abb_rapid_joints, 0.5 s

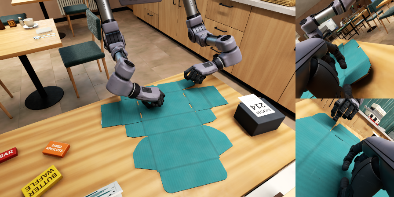R joints 34 -7 65 47 -92 -81, 563 -40 5, 1 28 -96, 1 96 28, 4, tips 14 33 108, 22 61 110, 5 43 75, -11 41 65, -27 37 60. L joints 15 15 91 79 -97 -75, 464 163 27, 0 -45 -89, 0 89 -45, 18, tips 15 -23 109, 23 -68 109, 5 -43 74, -11 -40 66, -27 -37 60. Torso joints 438. Base. Camera 1144 -178 567, -74 13 -66, 20 98 -4
T_ROB_R: MoveAbsJ [33.9,-7.3,65.0,47.1,-92.1,-80.8], vmax, fine, tool0;
T_ROB_R: g_MoveTo 4.4;
T_ROB_R: Set_thumb [14.5,32.6,108.1];
T_ROB_R: Set_index [22.1,60.6,109.8];
T_ROB_R: Set_middle [5.0,43.5,74.5];
T_ROB_R: Set_ring [-11.4,40.6,65.5];
T_ROB_R: Set_little [-27.0,37.2,59.6];
T_ROB_L: MoveAbsJ [15.4,14.7,91.4,79.4,-97.2,-74.8], vmax, fine, tool0;
T_ROB_L: g_MoveTo 17.8;
T_ROB_L: Set_thumb [15.0,-22.8,108.9];
T_ROB_L: Set_index [22.8,-67.6,109.5];
T_ROB_L: Set_middle [5.0,-43.5,74.4];
T_ROB_L: Set_ring [-11.3,-40.3,66.2];
T_ROB_L: Set_little [-27.0,-37.3,59.9];
Set_torso [437.6];
Set_base [0.0,0.0,0.0];

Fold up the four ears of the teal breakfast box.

T_ROB_R: MoveAbsJ [34.0,-6.4,62.3,49.4,-91.2,-82.8], vmax, fine, tool0;
T_ROB_R: g_MoveTo 11.1;
T_ROB_R: Set_thumb [11.5,25.5,111.1];
T_ROB_R: Set_index [22.1,60.6,109.3];
T_ROB_R: Set_middle [5.0,43.1,73.9];
T_ROB_R: Set_ring [-11.3,40.6,65.5];
T_ROB_R: Set_little [-27.1,37.1,59.6];
T_ROB_L: MoveAbsJ [15.9,18.7,82.3,102.3,-93.5,-81.7], vmax, fine, tool0;
T_ROB_L: g_MoveTo 9.2;
T_ROB_L: Set_thumb [16.1,-31.0,107.2];
T_ROB_L: Set_index [22.6,-67.1,109.3];
T_ROB_L: Set_middle [5.0,-43.5,74.5];
T_ROB_L: Set_ring [-11.3,-40.2,65.8];
T_ROB_L: Set_little [-27.0,-37.4,59.4];
Set_torso [436.6];
Set_base [0.0,0.1,0.0];
